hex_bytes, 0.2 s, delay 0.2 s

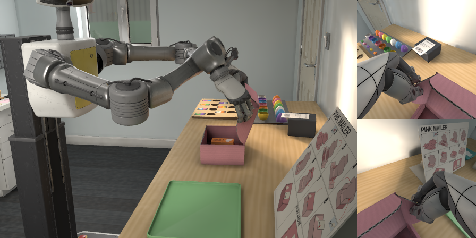R 210 322 1142, 30 91 30, 39 17 -91, 0, tips 17 42 133, 26 55 135, 7 56 134, -11 56 131. L 249 323 1390, 20 91 -37, -64 -17 -75, 0, tips 17 -43 133, 25 -56 135, 5 -56 134, -11 -55 131. Base. Camera 1347, -1 28 96, 100 3 0

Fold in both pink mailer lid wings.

7FE8007FF7ED7F7808FFF8008008007FC7F37F88008008008008008007FC8097FC800800800FFF800800800800800800800800800800800800800800800
